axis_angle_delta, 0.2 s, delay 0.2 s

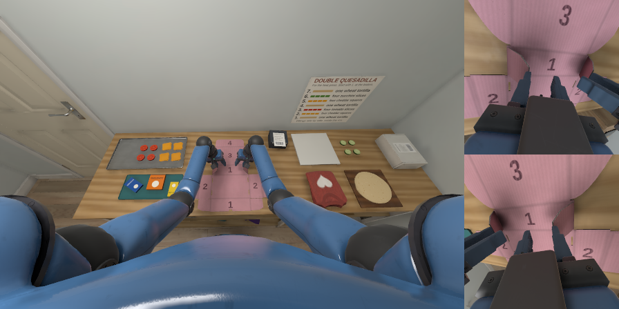R 566 -50 84, 0 31 -95, 1 -95 -31, 39. L 564 69 84, 1 -31 -95, 2 -95 31, 40. Base. Head 0 57. Camera 99 0 910, 54 0 -84, 0 -100 0

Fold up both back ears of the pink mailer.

right position: -0.4 -1.7 0.9; rotation: -0.06 -0.96 -0.27 3.7; gripper: 4.0
left position: -0.5 1.6 0.9; rotation: 0.06 -0.98 0.21 3.6; gripper: 4.0
base: 0.0 0.0 0.0
